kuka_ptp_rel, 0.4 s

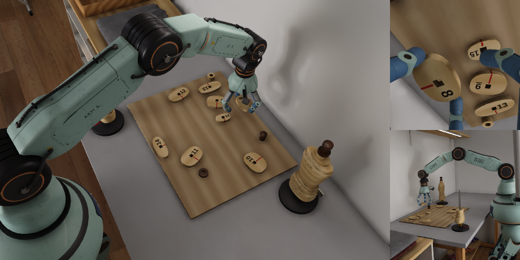R joints 5 58 59 0 57 -112, 653 -58 95, 1 0 -100, -29 96 -1, 72, tips 0 -45 146, 34 20 146, -40 25 146. Torso joints 311. Base. Camera 3 -503 961, 43 43 -80, 73 -68 2

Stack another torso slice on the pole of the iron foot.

PTP_REL {A1 -2.11, A2 -7.79, A3 10.36, A4 -0.50, A5 -2.30, A6 17.98}
GRIP(57.5)
